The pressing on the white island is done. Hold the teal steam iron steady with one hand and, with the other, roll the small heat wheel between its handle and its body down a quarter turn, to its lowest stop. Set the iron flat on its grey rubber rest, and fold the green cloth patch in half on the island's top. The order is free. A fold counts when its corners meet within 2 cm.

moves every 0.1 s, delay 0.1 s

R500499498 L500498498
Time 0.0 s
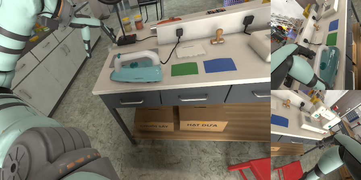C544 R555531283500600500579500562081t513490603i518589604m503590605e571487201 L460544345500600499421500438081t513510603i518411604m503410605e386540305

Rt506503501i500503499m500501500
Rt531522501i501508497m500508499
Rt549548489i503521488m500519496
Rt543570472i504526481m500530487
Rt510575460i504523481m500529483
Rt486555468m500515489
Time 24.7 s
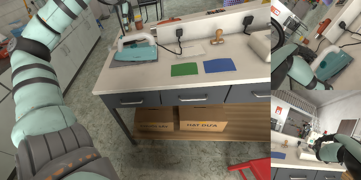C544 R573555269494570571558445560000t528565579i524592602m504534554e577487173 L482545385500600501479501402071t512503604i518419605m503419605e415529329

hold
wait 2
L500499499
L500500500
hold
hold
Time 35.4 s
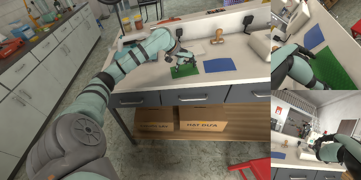C544 R573555269494570571558445560000t528565579i524592602m504534554e576487173 L534604371501600500402501482049t510502605i513419605m505463562e446576340

L499500495500482499500t504499500
L499500495500482499500
L499499494500482499500
L499499494500482500500t504500500
L499500495500482500500
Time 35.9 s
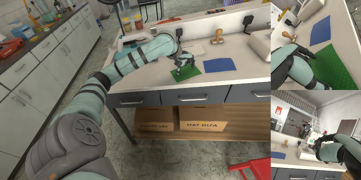C544 R573555269494570571558445560000t528565579i524592602m504534554e576487173 L534604369502600501413502451048t512502604i513419605m505463562e443575340

L499500495500482499500
L499499494500483499500
L499499494500483500500t502500500
L499499494501482500500
L499499494501482499500t501500500
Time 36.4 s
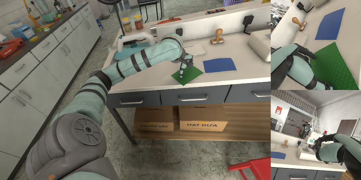C544 R573555269494570571558445560000t528565579i524592602m504534554e576487173 L533604367501600500434501425048t514502604i513419605m505463562e445575340

L499499495500482500500
L499499494500483500500t500501500
L499499494501483500500
L499499494501482500500
L499499494500482500500t500500501
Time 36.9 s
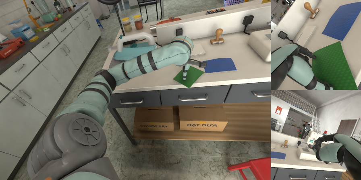C544 R573555269494570571558445560000t528565579i524592602m504534554e576487173 L533604364501600501462501407049t514503604i513419605m505463562e450575341

L499499494500483500500
L499500494500484500500t500499500
L499500495500484500500
L499500496500486500500e514504498
L499499496501490500500
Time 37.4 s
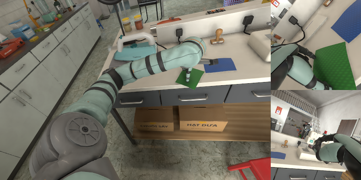C544 R573555269494570571558445560000t528565579i524592602m504534554e576487173 L532604362501600501494501400048t512502605i513419605m505463562e457576341

L499494497501495500500t502500500
L499487498t502498500i500501500
L499485495502500501500t501493500i500507500
L499488490505501500500t500487500i500512500
L498490485509503499500t499488500i500512500
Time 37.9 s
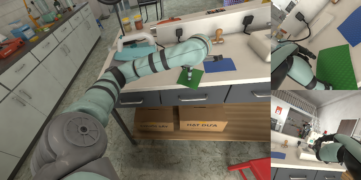C544 R573555269494570571558445560000t528565579i524592602m504534554e576487173 L532601360500600503503503400045t514499604i513421605m505463562e459574341

L497492479512505500500t499489500i500512500e498489503
L497494475514505500500t500497500i500505500e501483505
L497494474514505500500t501484498i501517497m500500499e505487504
L497494475513505500500t500501500i500503500m500500501e508484504
L499495482510504500500t500498500i500501500m500500501e509470505
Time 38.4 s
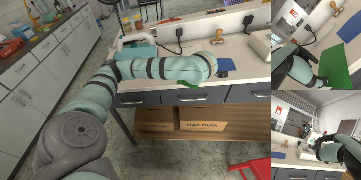C544 R573555269494570571558445560000t528565579i524592602m504534554e576487173 L531597350503597526495526403021t513484604i513438605m505463562e459567343

L499497492505502500500i499496501e506472504
hold
hold
L499498499
hold
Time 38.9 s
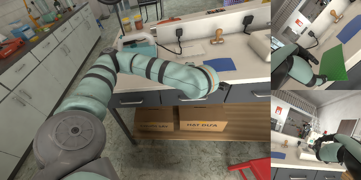C544 R573555269494570571558445560000t528565579i524592602m504534554e576487173 L530596346504594535492535407019t513483604i513439605m505463563e461558345

hold
Le500509499
Le499518498
Le499521497
hold
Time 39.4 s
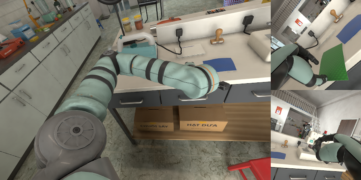C544 R573555269494570571558445560000t528565579i524592602m504534554e576487173 L530596346504594534492535407019t513483604i513439605m505463563e461561344

hold
hold
L498498497502504499500
L497499495505508499500
L495500494507511499500
